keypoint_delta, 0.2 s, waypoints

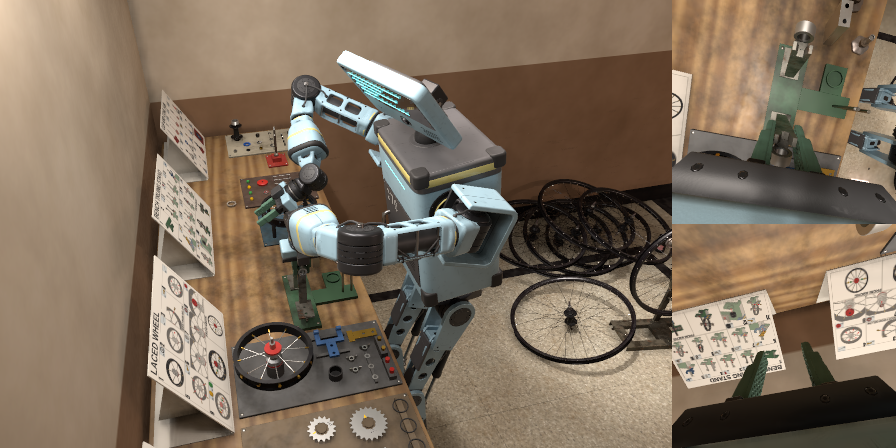R -246 939 1373, -81 55 -20, 24 0 -97, 48. L -112 997 1188, -6 97 24, 97 0 23, 24. Base. Camera 1166, -1 58 82, 100 1 0

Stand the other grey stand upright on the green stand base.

R501500500499499500499499500 L502500500475501495521500506 B500500500
